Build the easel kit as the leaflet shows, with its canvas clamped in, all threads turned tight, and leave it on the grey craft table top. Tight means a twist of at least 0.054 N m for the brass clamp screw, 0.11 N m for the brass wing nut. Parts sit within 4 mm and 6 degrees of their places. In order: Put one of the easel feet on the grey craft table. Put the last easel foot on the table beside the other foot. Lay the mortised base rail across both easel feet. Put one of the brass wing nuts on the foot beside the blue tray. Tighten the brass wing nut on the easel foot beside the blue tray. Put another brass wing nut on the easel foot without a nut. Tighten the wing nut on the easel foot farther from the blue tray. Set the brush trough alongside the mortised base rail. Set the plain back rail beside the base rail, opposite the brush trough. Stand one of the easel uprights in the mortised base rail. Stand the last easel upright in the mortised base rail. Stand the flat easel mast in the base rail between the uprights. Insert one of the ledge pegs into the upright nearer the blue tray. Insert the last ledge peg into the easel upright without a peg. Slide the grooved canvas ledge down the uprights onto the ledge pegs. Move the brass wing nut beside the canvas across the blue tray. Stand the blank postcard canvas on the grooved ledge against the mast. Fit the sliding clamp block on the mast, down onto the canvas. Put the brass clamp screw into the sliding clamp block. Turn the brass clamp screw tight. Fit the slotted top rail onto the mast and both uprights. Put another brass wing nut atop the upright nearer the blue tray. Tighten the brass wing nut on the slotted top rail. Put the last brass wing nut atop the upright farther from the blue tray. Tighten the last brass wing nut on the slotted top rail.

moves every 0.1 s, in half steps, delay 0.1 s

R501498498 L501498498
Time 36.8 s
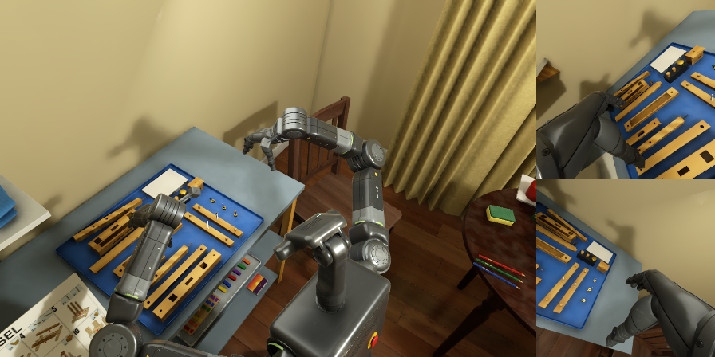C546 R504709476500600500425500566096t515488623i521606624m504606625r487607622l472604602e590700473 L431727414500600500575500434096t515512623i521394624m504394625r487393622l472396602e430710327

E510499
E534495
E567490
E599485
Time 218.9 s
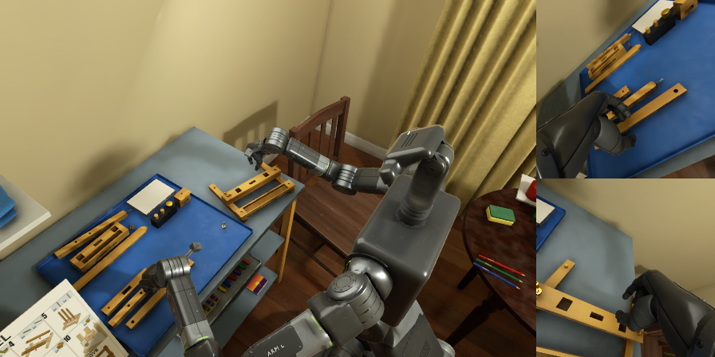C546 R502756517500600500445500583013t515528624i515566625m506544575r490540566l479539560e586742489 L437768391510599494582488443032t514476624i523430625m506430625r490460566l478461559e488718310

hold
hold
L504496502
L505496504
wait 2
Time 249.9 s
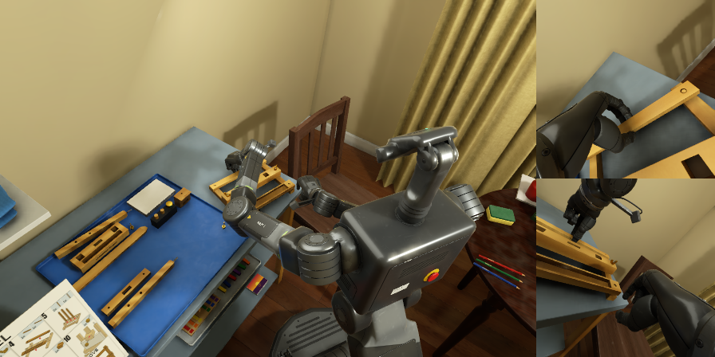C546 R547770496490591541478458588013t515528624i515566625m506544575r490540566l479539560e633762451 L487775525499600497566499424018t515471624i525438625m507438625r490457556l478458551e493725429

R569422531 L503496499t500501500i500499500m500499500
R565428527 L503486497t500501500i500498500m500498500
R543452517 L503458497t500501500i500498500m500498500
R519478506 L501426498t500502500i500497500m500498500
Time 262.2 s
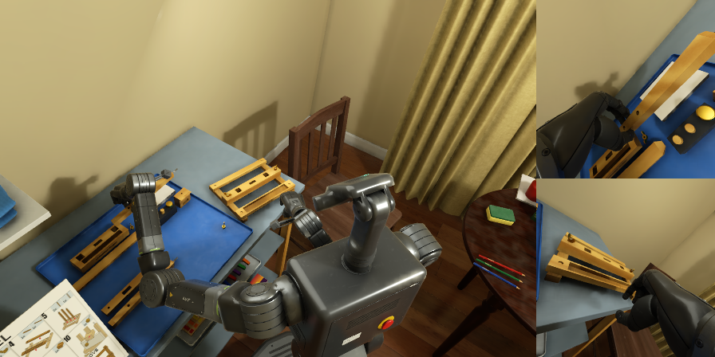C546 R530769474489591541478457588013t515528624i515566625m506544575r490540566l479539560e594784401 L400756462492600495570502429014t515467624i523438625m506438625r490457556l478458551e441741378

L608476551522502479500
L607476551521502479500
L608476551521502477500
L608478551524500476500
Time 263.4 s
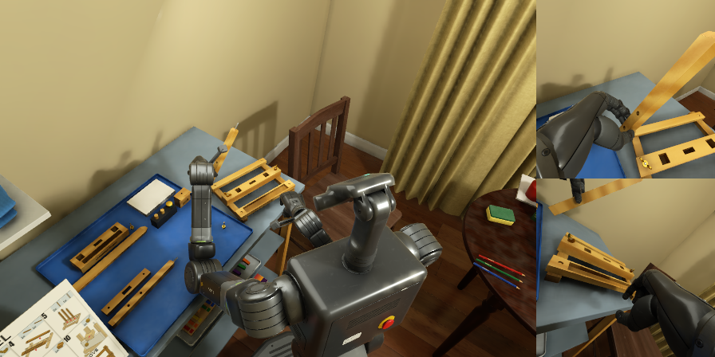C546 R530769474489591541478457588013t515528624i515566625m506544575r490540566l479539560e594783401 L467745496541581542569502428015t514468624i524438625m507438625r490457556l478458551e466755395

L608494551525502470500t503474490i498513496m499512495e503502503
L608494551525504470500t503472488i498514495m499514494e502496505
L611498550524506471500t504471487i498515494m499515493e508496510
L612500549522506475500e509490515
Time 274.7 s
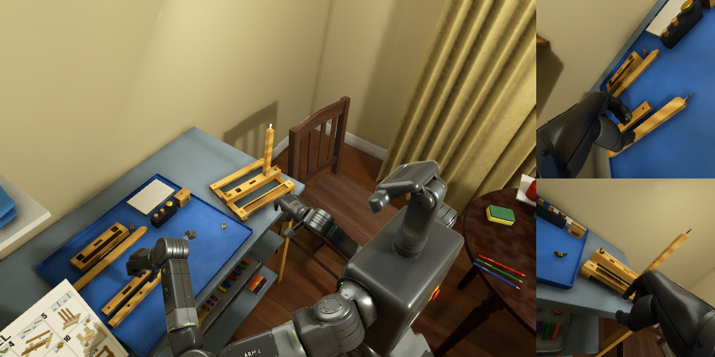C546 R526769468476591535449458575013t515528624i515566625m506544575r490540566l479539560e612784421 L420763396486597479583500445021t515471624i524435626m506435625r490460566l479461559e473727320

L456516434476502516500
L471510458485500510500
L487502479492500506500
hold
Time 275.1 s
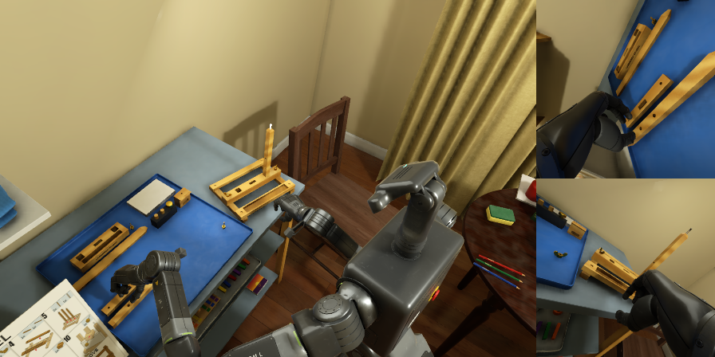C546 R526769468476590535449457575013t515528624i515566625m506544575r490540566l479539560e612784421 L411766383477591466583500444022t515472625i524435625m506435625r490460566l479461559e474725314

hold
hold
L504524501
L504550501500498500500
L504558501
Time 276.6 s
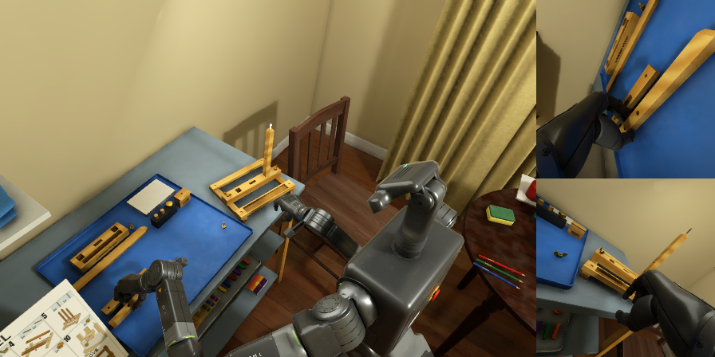C546 R526769468476590535449457575013t515528624i515566625m506544575r490540566l479539560e612784421 L412778383477591465583500445018t515469625i524437626m506437625r490460566l479461559e475729314

Lt502482493i498509497m500507496r500500498l500500498
Lt503471488i498514495m499512494r500500497l501500497
Lt504469486i498515494m499514493
Lt504470487i498516494m499515494r500500497l501499497
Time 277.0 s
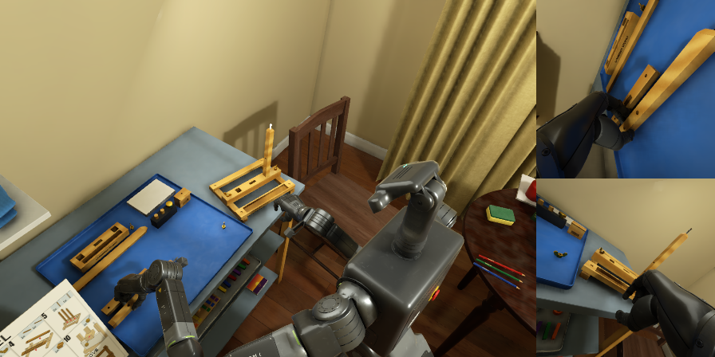C546 R526769468476591535449457575013t515528624i515566625m506544575r490540566l479539560e612784421 L412778383477591465583500445014t515467624i524438625m506437625r490460564l479461557e475729314

Li497516494r500500497
Lr500500497l500500498
Lr500500497l500500498
L501496501t503474489i498514495m499512494l500500498
L501490501t503479492i498511496m499510495r500499497l500499498
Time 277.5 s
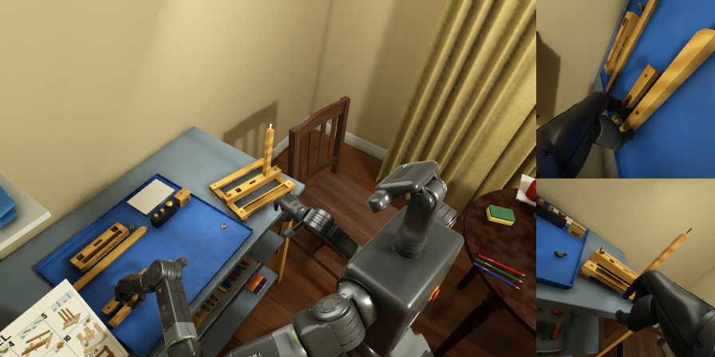C546 R526769468476591535449457575013t515528624i515566625m506544575r490540566l479539560e612784421 L412778383477591465583500445014t515467624i524438625m506438625r491460560l479460554e475729314

L501478501l500499498
L504454504503500500500m500510496
L510436513507500496500r499499499l500499499
L522432535515504487500
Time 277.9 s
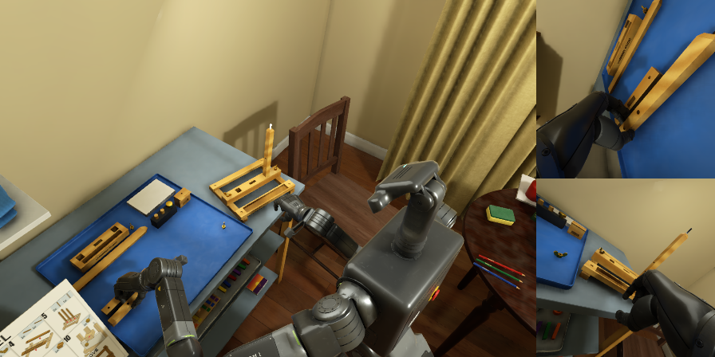C546 R526769468476591535449457575013t515528624i515566625m506544575r490540566l479539560e612784421 L412774383477591465583500445015t515467624i523438625m506438625r491459557l479459551e475728314

L536438558524506479500e490484516
L550454580532506473500t502476490i498513495m499511495r500498499
L557468590535506470500t503473489i498515495m499513494
L564476597534506469500t503470487i498516494m499514493
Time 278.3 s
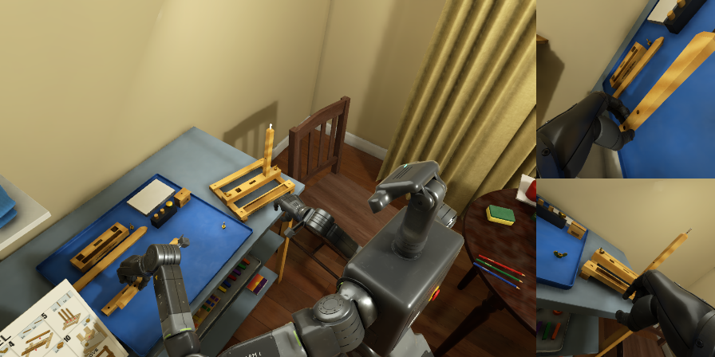C546 R526769468476590535449457575013t515528624i515566625m506544575r490540566l479539560e612784421 L418762394488597480582498442015t515467624i523438625m506438625r490458556l478458551e473725317

L564478594532506470500t502477492i499512496m500510496
L566478596531506471500t502479492
L567478594528506471500
L567476597527504473500e498514554
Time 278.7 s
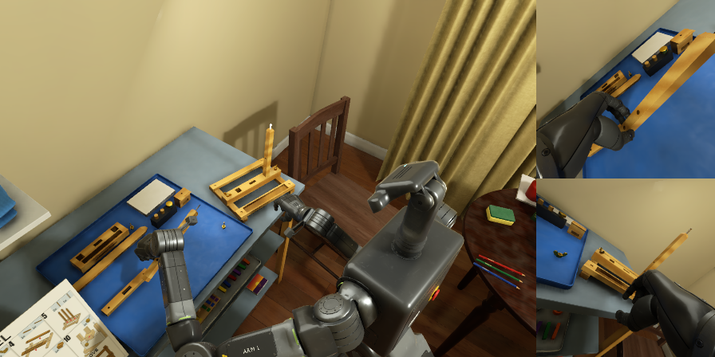C546 R526769468476591535449457575013t515528624i515566625m506544575r490540566l479539560e612784421 L432759414508600503578495438015t515467624i524438625m506438625r490457556l478458551e472729326

L566476596524504476500
L566476596524504476500
L566474596524504476500
L566472596522504477500
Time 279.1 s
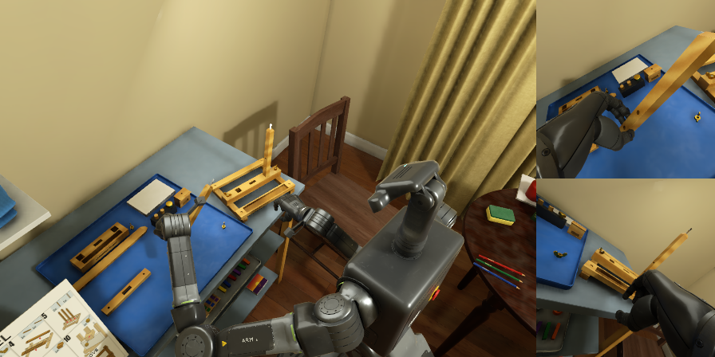C546 R526769468476591535449457575013t515528624i515566625m506544575r490540566l479539560e612784421 L446754434527595519575492434015t515467624i524438625m506438625r490457556l478458551e472732337

L564472597522504477500
L566472598522506477500
L563474596524504479500
L563474596525504477500
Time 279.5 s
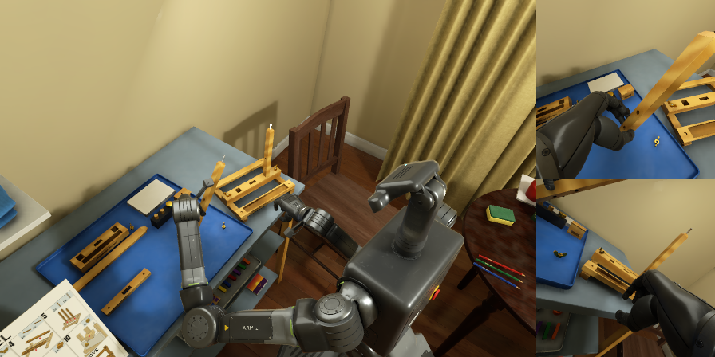C546 R526769468476591535449457575013t515528624i515566625m506544575r490540566l479539560e612784421 L457749452540586530572491431015t515467624i524438625m506438625r490457556l478458551e474736351

L564476597527504476500e525516563
L564480597528504477500e529518562
L566484598532504476500t502477492e537524562
L563496593534504474500t502474490i498514495m500512495e544534558
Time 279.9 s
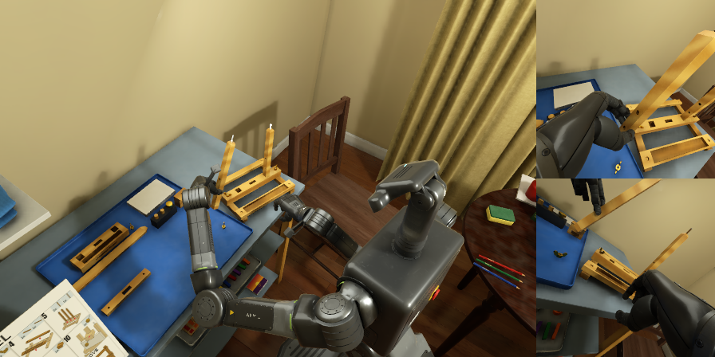C546 R526769468476591535449458575013t515528624i515566625m506544575r490540566l479539560e612784421 L472744475556570544567492427015t515467624i524438625m506438625r490457556l478458551e479739365

L560508587535506476500t503472488i497515494m500514494
L547524569531504480500t503470487i497516494
L531532545523502486500
L517530520513500493500
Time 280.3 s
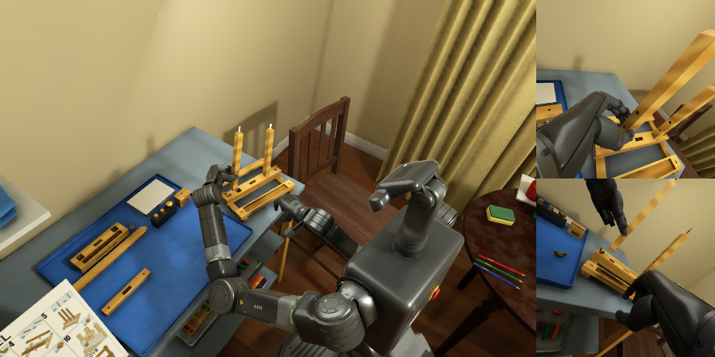C546 R526769469476591535449458575013t515528624i515566625m506544575r490540566l479539560e612784421 L484745493568548555563498423014t514467624i523438625m507438625r490457556l478458551e489746376

L509520506t503477492i498511496m498511495
L503508500t503479493
hold
Lt504478492m500510496
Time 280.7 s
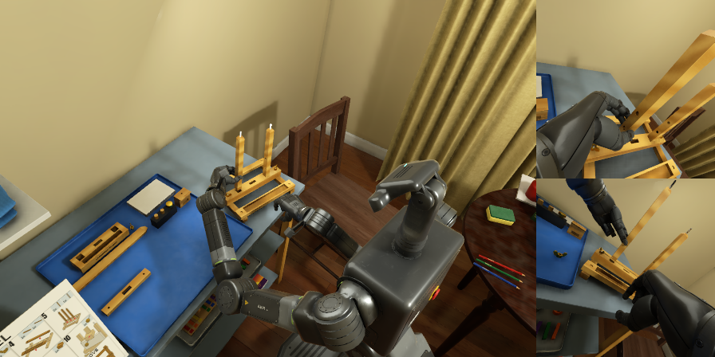C546 R526769468476591535449457575013t515528624i515566625m506544575r490540566l479539560e612784421 L486749496570543557563500423015t514468624i523438625m506438625r490457556l478458551e492749377

L501498499
hold
hold
hold
L500498497
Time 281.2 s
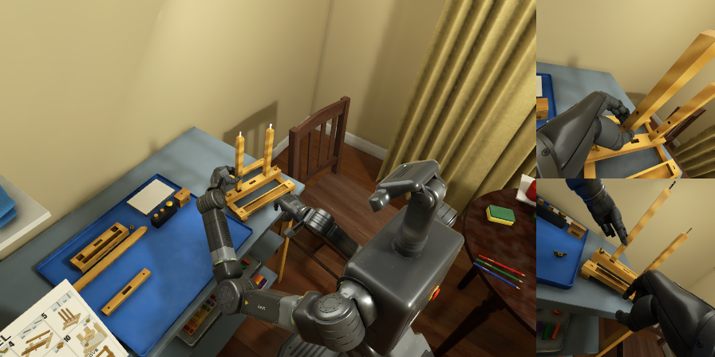C546 R526769468476591535449458575013t515528624i515566625m506544575r490540566l479539560e612784421 L486749496570543557563500423015t514468624i523438625m507438625r490457556l478458551e492749377

hold
hold
hold
L504502499497496497500
L506508500496494496500
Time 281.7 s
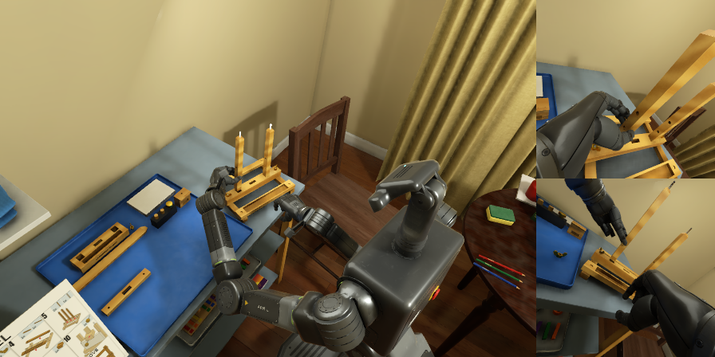C546 R526769468476591535449458575013t515528624i515566625m506544575r490540566l479539560e612784421 L486750495570543557563500423015t514468624i523438625m507438625r490457556l478458551e492750377

hold
hold
L503498500
Li499510497
hold
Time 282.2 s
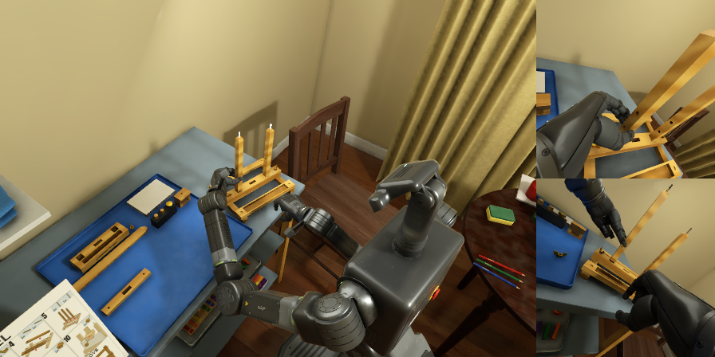C546 R526769468476591535449458575013t515528624i515566625m506544575r490540566l479539560e612784421 L486751496569543558565497424015t514468624i523438625m507438625r490457556l478458551e493750377

L501500499
L501504499503500500500
L501508499
L503508500
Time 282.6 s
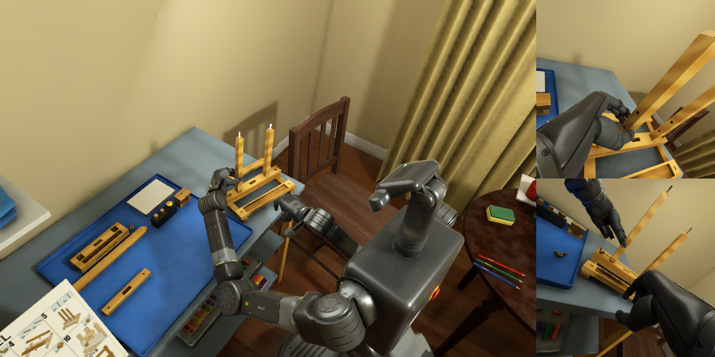C546 R526769468476591535449458575013t515528624i515566625m506544575r490540566l479539560e612784421 L486751496569542559565498424015t514468624i524438625m507438625r490457556l478458551e493751376

L503504500
hold
hold
hold
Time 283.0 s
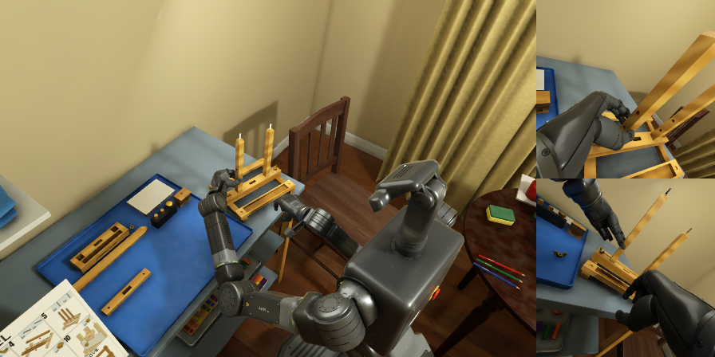C546 R526769468476591535449458575013t515528624i515566625m506544575r490540566l479539560e612784421 L486753496569542559565498424015t514468624i524438625m507438625r490457556l478458551e493751376

L501510499
L500524497500498500500
L500530497
L501522499
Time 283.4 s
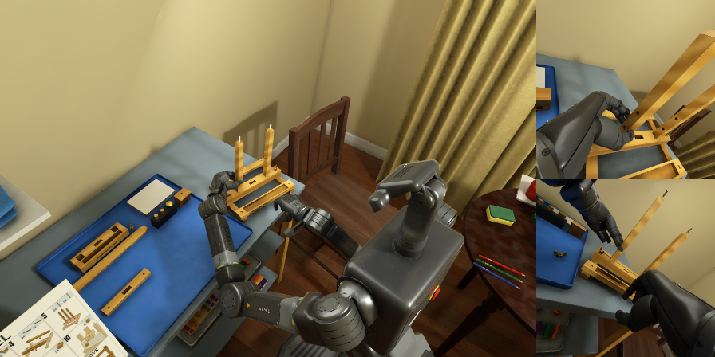C546 R526769468476591535449458575013t515528624i515566625m506544575r490540566l479539560e612784421 L486756495569542559566498425015t514468624i524438625m507438625r490457556l478458551e494752376

L501510499
L501502499
L501502499500500500500t504477491i498511496m499511495
hold
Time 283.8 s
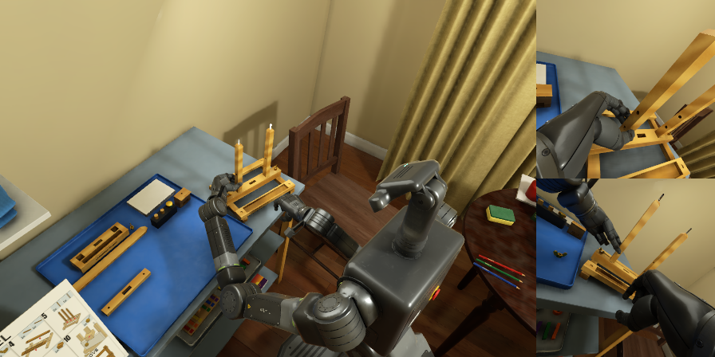C546 R526769468476591535449457575013t515528624i515566625m506544575r490540566l479539560e612784421 L486758495569541560566498425015t515468624i524438625m507438625r490457556l478458551e495754376

Lt503474490i498513496m499513494
R500484523487504493500e465488536 Lt501487496i499507498m499507497
R498458562464512479500e406460601 Lt499500500i500501500m500500501
R496444578453514474500e385438628 Lt500501500i500499500m500499500
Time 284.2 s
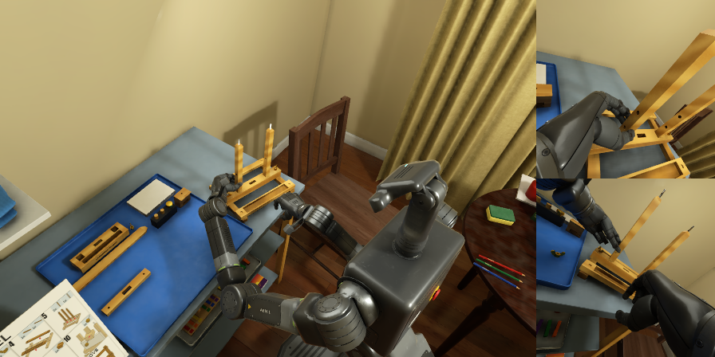C546 R526767471479593530449463578013t515528624i515566625m506544575r490540566l479539560e610783423 L486758495569541560566499425015t515468624i524438625m507437625r490457556l478458551e495754376

R498460548467508482500e426452584 Lt500501500i500498500m500499500
R502484516 L499496496t500501500i500498500m500498500
L493486487t500502500i500497500m500497500
L484478476t500508500i500494500m500493500r500502504l500501503
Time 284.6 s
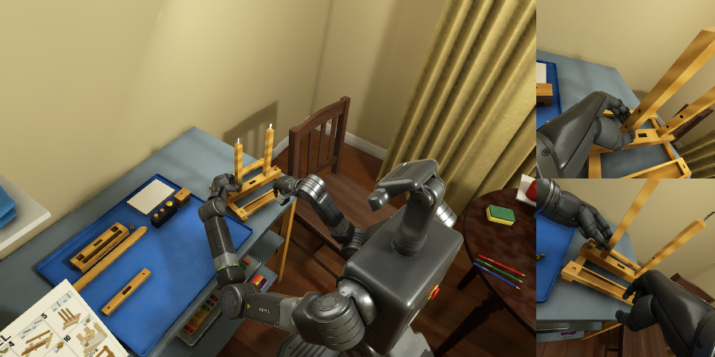C546 R526761479491599512450485585013t515528624i515566625m506544575r490540566l479539560e595775440 L485759495569542560566498425020t515470625i524435626m507435626r490457556l478458551e495754375

L474474463t500507500m500495500r500501504
L478466451t500504500r500502507l501502506
R501500499 L502458441l500501503
L532452433r500500503l500500503
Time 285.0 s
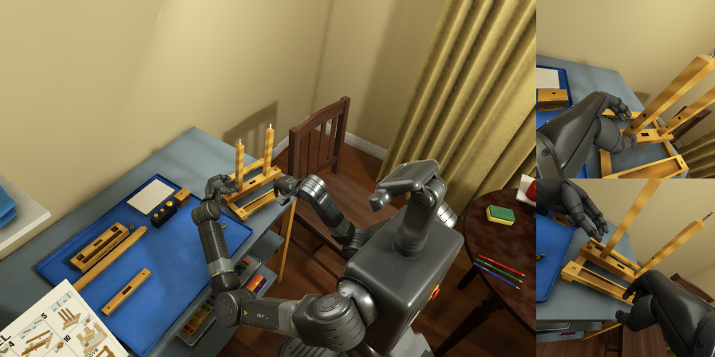C546 R526761479491599513450484585013t515528624i515566625m506544575r490540566l479539560e595775440 L481753487569542560566498425032t515477625i524430626m507430626r490459562l478460556e492754370

L557452427r500500502l500500502e485514429
L567452429r500500502
L570454432
L562458440r500500502l501500501
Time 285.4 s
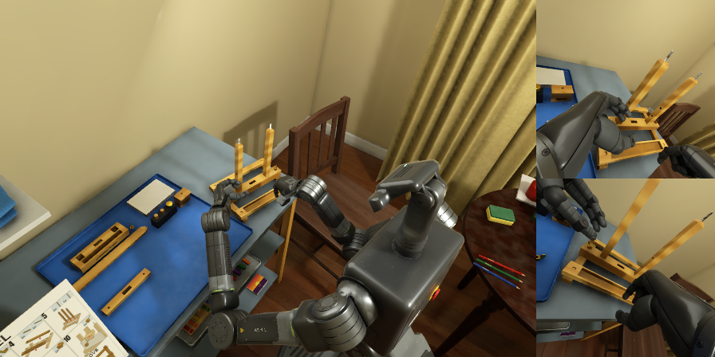C546 R526761479491599513450484585013t515528624i515566625m506544575r490540566l479539560e595775440 L490745475568542560567499425032t515477625i524430626m507430626r490459564l478460558e489756356

L548468454
L531480471
L514490489l500501501
L506496497
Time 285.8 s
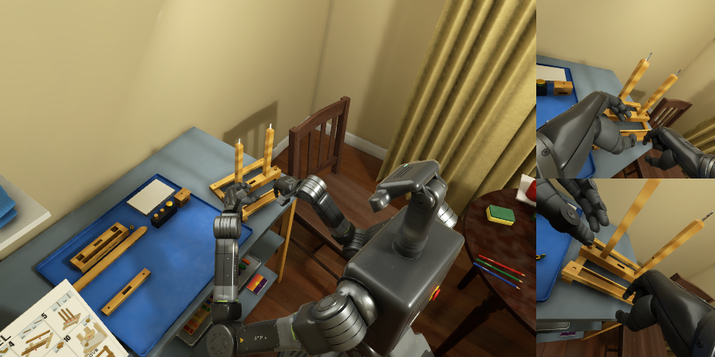C546 R526762479491599513450484585013t515528624i515566625m506544575r490540566l479539560e595775440 L500739465568542560566498425032t515477625i524430626m507430626r490459566l479460559e488758349

hold
hold
hold
hold
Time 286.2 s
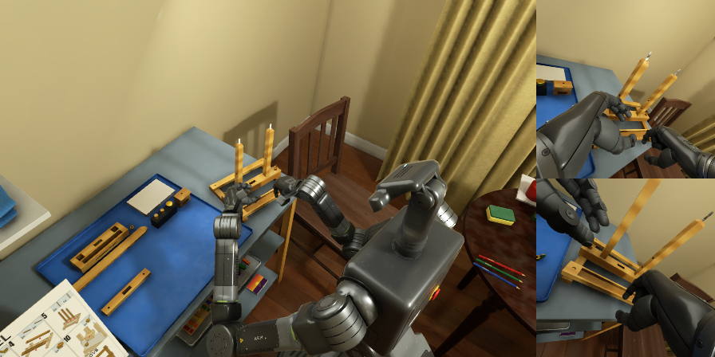C546 R526761479491599513450484585013t515528624i515566625m506544575r490540566l479539560e595775440 L500739465569541560566498425032t515477625i524430626m507430626r490459566l479461560e488758349

B502504506
B506512518
B511522533
B515531546
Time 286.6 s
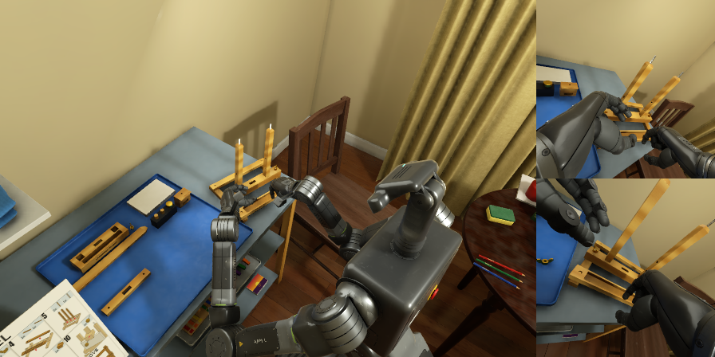C546 R520761476490599512448484584013t515528624i515566625m506544575r490540566l479539560e591775440 L495738461566542562569498427032t515477625i524430626m507430626r490459566l479461560e487758346

B519539557
B521545567
B522549573
B522549573
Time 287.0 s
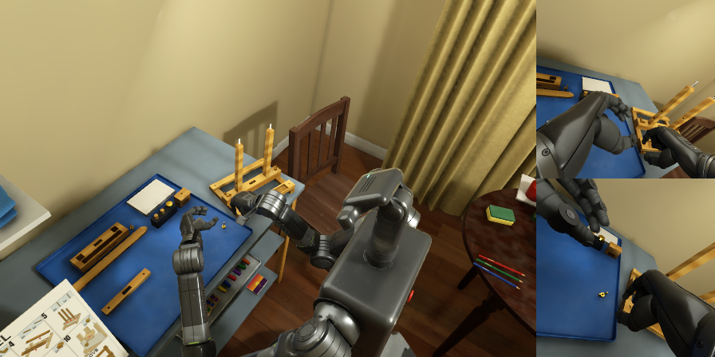C546 R489762458488599511436484575013t515528624i515566625m506544575r490540566l479539560e564775432 L466739439556542571579498439032t515477625i524430626m507430626r490459566l479461560e476758322

B523549574
B521546569
B519541561
B516534551
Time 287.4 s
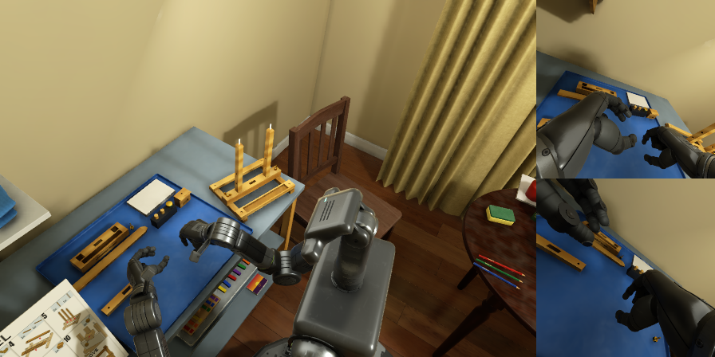C546 R449762420486599508420484558013t515528624i515566625m506544575r490540566l479539560e531775416 L431739397538541583591498459032t515477625i524430626m507430626r490459566l479461560e469758290

B512525538
B508515523
B503506509
R504498505500500500500
